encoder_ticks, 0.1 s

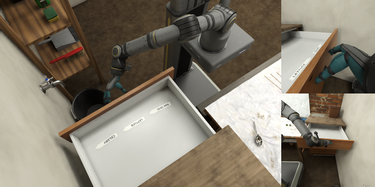R joints 77 59 -43 82 109 67 -55, 72 -571 74, 73 -3 -68, -4 -100 0, 81, tips 10 -11 103, 16 89 104, 3 90 105. Torso joints 472. Camera 488 -638 941, -40 18 -90, 53 85 -7
2921,2724,1560,2979,3291,2806,1418,81,10,-11,103,16,89,104,3,90,105,472

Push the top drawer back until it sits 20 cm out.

2850,2695,1580,3023,3313,2748,1411,81,14,-11,103,18,89,104,3,90,105,472
